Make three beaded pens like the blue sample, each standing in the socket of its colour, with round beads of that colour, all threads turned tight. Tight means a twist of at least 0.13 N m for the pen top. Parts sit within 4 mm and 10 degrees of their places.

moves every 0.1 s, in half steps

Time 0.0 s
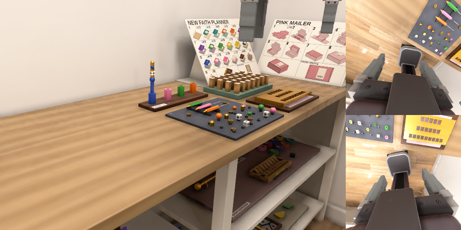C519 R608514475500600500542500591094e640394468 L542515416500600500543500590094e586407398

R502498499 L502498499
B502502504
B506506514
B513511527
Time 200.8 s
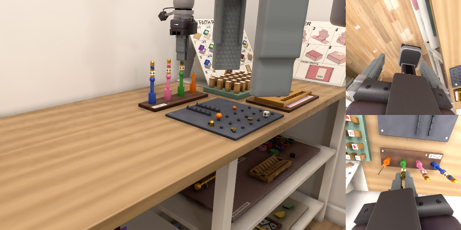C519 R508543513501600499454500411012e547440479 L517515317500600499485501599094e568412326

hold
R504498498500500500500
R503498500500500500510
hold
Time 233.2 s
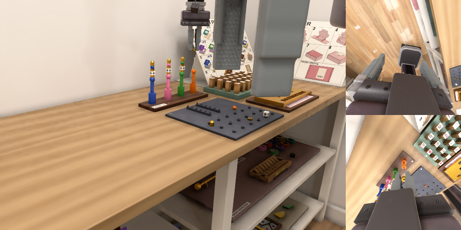C519 R519536527500600500599500511013e556438484 L517515317500600499485501599094e568412326

hold
R501498499
R503504500
R507516498
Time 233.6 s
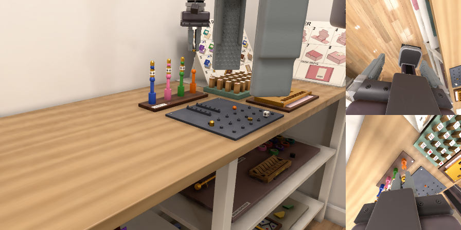C519 R519537527500600500599500511013e556439484 L517515317500600499485501599094e568412326

R507524498
R506520497
R503516497
R501514499
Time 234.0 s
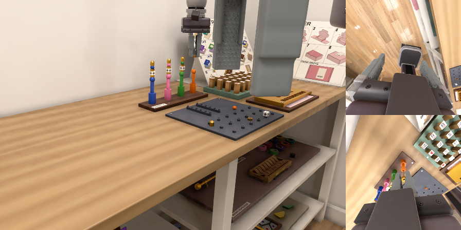C519 R519542527501600500599500511013e555442485 L517515317500600499485501599094e568412326

R501520499
R501534499
R503542497
R503538500
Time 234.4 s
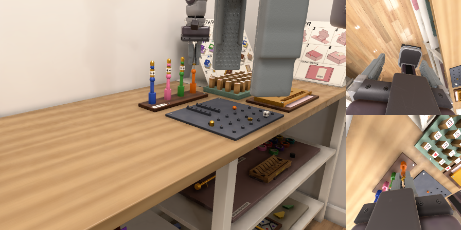C519 R519550527501600500599500511013e554448486 L517515317500600499485501599094e568412326

R503524500
R501510499
R503500497
hold
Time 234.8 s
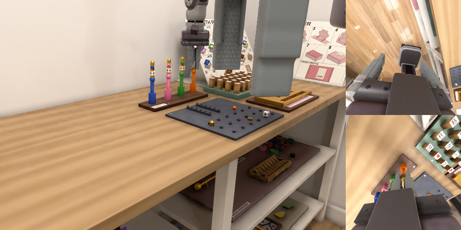C519 R519553527500600500599500511013e554451487 L517515317500600499485501599094e568412326

hold
hold
R501496499500500500510
R501496499500500500507
hold
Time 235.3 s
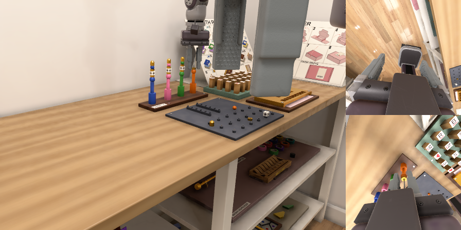C519 R519553527500600500599500511020e554450487 L517515317500600499485501599094e568412326

hold
hold
hold
R503496481
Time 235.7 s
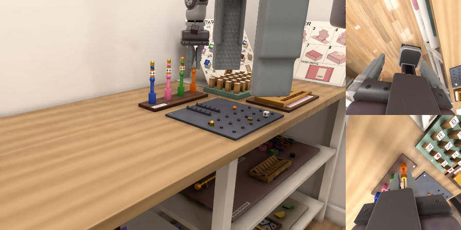C519 R519553527500600500599500511020e554450487 L517515317500600499485501599094e568412326

R508496461
R518496441501494501500
R532500426500488500500
R550508421500482500500
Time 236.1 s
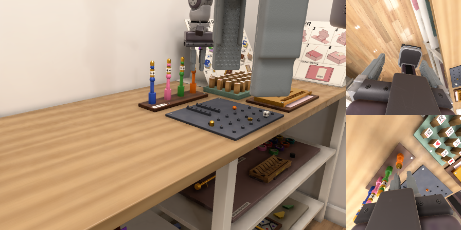C519 R522553518500600500599500514020e554442482 L517515317500600499485501599094e568412326

R565518422499474501500
R571522424497470500500
R571522424499470499500
R570522426500470500500
